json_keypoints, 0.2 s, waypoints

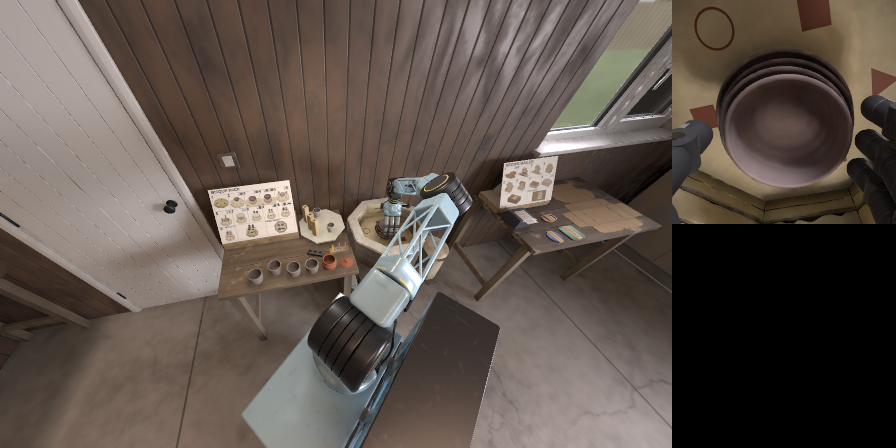R 314 -793 69, 0 -1 -100, -57 82 -1, 120, tips 0 -72 176, 30 70 178, 0 71 178, -30 70 178. Base. Head -52 46. Camera -11 139 1031, 42 -55 -72, -79 -61 0
{"arm": {"points": [313.8, -791.6, 189.4, 353.5, -850.5, 70.0, 273.6, -735.6, 68.8], "thumb": [0.0, -72.0, 175.9], "index": [30.3, 70.0, 178.2], "middle": [0.0, 71.3, 177.8], "ring": [-30.3, 69.9, 178.3]}, "base": [0.0, 0.0, 0.000], "head": [-0.913, 0.803]}

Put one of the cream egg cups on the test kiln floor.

{"arm": {"points": [313.9, -791.9, 197.6, 353.4, -850.5, 78.2, 273.7, -736.1, 77.0], "thumb": [0.0, -72.3, 175.9], "index": [30.3, 70.5, 178.2], "middle": [0.0, 70.3, 178.4], "ring": [-30.3, 70.4, 178.2]}}
